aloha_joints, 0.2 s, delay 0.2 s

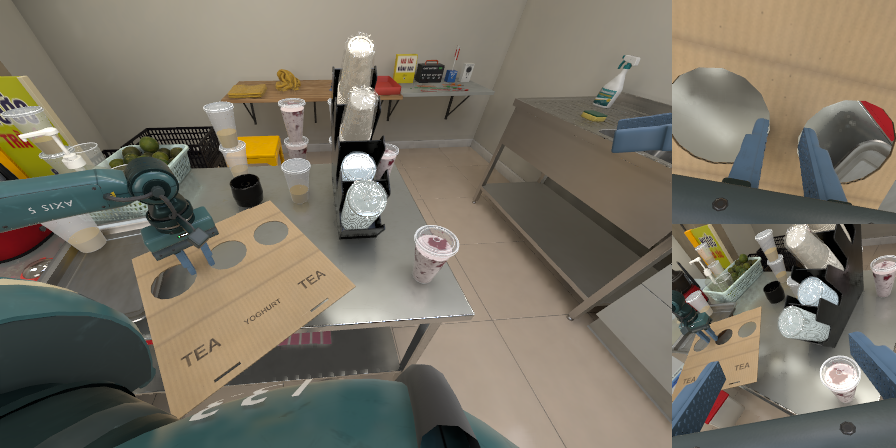R joints 53 43 -2 111 -81 89 -3, 454 -197 474, 40 83 -40, 86 -48 -15, 110. L joints 20 92 -30 122 -94 81 -91, 330 406 163, 0 1 -100, -84 54 1, 28. Torso joints 441. Base. Head 18 42. Camera 109 26 575, 71 23 -67, 31 -95 0
[0.345, 1.604, -0.519, 2.123, -1.648, 1.414, -1.593, 0.25, 0.925, 0.742, -0.039, 1.938, -1.417, 1.559, -0.057, 1.00, 0.441, 0.000, 0.000, 0.000, 0.315, 0.735]

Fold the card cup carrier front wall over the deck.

[0.345, 1.604, -0.519, 2.123, -1.646, 1.414, -1.594, 0.22, 0.925, 0.742, -0.038, 1.939, -1.417, 1.559, -0.057, 1.00, 0.441, -0.009, -0.052, 0.223, 0.315, 0.734]
